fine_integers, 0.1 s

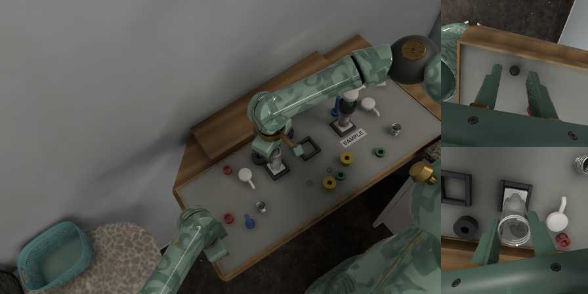R 474 50 124, -1 0 -100, -38 93 0, 34. L 370 316 49, 0 1 -100, 100 -1 0, 33. Base. Camera 113 248 978, 48 -9 -87, -50 -84 -19
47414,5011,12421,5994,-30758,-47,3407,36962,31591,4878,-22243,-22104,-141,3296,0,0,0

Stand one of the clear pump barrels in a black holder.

47380,4933,11438,5994,-30779,-53,2929,36977,31595,4279,-22245,-22111,-164,3296,1,-2,1
